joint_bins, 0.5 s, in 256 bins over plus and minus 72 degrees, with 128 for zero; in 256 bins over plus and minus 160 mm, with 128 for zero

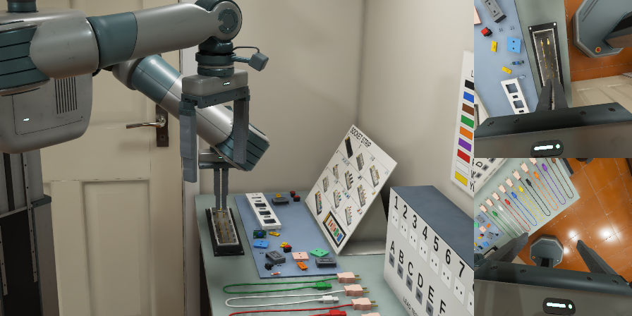R joints 100 16 -87 86 -81 97 -108, 625 -15 435, 0 0 -100, 0 -100 0, 128. L joints 63 3 119 132 -53 -90 -8, 196 520 93, 0 0 -100, -71 -70 0, 6. Torso joints 821. Base. Camera 1361 -894 803, -59 75 -30, 79 62 1

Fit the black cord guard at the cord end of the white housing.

128 128 128 130 128 128 129 255 128 128 128 129 128 127 127 16 128 118 131 124
